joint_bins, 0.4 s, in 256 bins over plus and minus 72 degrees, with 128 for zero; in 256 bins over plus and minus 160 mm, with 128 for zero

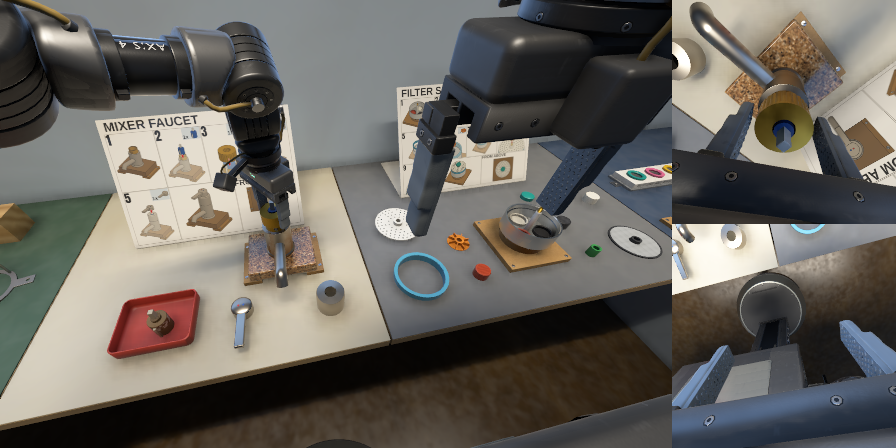R joints 155 31 -88 130 -71 65 -158, 268 -169 392, 0 0 -100, 0 -100 0, 110. L joints 115 -2 -115 77 -70 30 113, 564 26 150, 0 0 -100, 83 56 0, 61. Torso joints 703. Base. Camera 130 -16 541, 69 -14 -71, -20 -98 0

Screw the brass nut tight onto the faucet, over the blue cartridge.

128 128 128 128 128 128 128 255 128 128 129 128 127 127 140 143 128 128 128 128
